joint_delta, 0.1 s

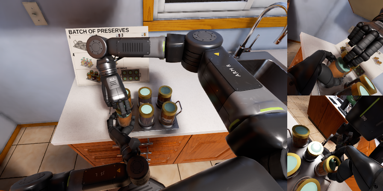R joints 90 16 -94 80 123 -104 -117, 378 -54 139, 0 0 -100, -100 -6 0, 54, tips 15 11 125, 24 81 125, 6 80 125, -10 42 56, -22 42 51. L joints 36 9 -96 109 -47 -109 171, 373 -51 69, 84 -49 -21, -51 -86 0, 59, tips 15 -9 124, 24 -83 125, 6 -83 125, -10 -42 56, -22 -42 51. Torso joints 385. Base. Head -20 50. Camera 65 -26 563, 61 -22 -76, -34 -94 0

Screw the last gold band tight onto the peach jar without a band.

R502484490489491481465485t503535492i498481497m499482495r500500501l500500500 L498501499496500503504486t503464492i499518498m499519495r500501500l501501501 T503 B500500500
